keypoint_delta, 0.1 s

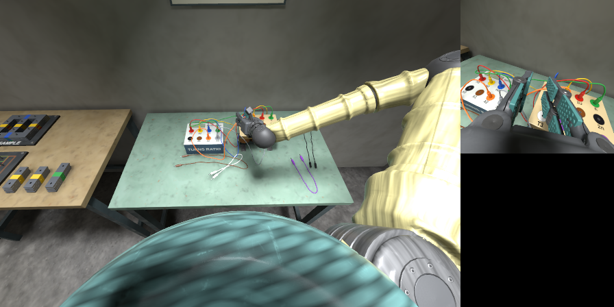R 56 544 624, -29 38 88, 96 14 25, 29. Base. Head -16 53. Camera 809, 0 80 60, 100 0 0

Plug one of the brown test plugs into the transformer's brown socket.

R459479514472541457477556463 B500500500 E500500
